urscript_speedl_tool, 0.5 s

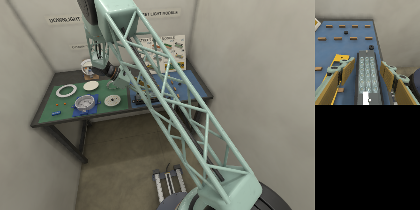R -72 666 739, 76 64 10, 7 8 -99, 77. Camera 755, 0 74 67, 100 0 0

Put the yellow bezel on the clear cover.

speedl(in_tool([0.017, -0.035, 0.005, -0.53, -0.65, 0.98]), a=5)
rq_move(143)
